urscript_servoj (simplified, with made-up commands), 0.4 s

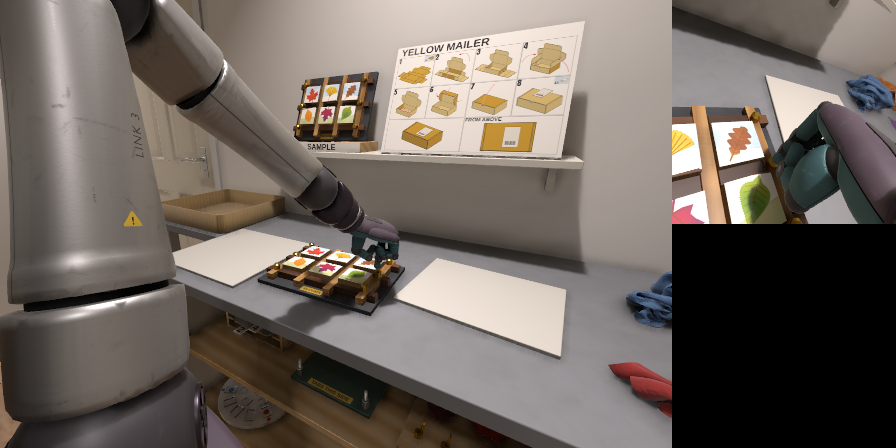R joints -62 21 -47 113 -45 21 90, 545 108 880, 20 2 -98, 87 -46 16, 0, tips 21 44 80, 17 48 124, 6 44 74, -10 40 66, -22 38 60. Torso joints 529. Base. Camera 46 -220 1153, 71 64 -30, 67 -75 -1
servoj([-1.0881, 0.3660, -0.8151, 1.9772, -0.7798, 0.3746, 1.5648])
rq_move(255)
set_thumb([0.021, 0.044, 0.080])
set_index([0.017, 0.048, 0.124])
set_middle([0.006, 0.044, 0.074])
set_ring([-0.010, 0.040, 0.066])
set_little([-0.022, 0.038, 0.060])
set_torso([0.529])
set_base([0.000, 0.000, 0.0000])

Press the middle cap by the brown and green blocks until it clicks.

servoj([-1.1012, 0.4378, -0.8399, 2.0003, -0.7933, 0.3052, 1.6280])
set_thumb([0.022, 0.044, 0.081])
set_index([0.017, 0.048, 0.125])
set_middle([0.006, 0.043, 0.075])
set_base([0.000, 0.000, -0.0001])
